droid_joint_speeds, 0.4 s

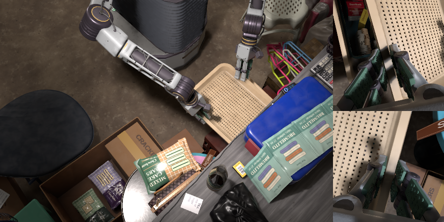R joints -61 128 41 82 117 -46 18, 713 -396 640, 36 18 -91, -1 -98 -20, 18. L joints 75 13 -78 74 70 -56 65, 701 -135 642, 36 -49 -79, -1 -85 53, 16. Torso joints 18. Camera 1066 -937 2283, -27 25 -93, 70 72 -1

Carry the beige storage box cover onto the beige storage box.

[-0.19, 0.45, -0.21, -0.38, 0.56, 0.24, -0.32, 1.00, -0.10, 0.03, -0.01, -0.19, 0.02, 0.14, -0.16, 0.99, -0.001]
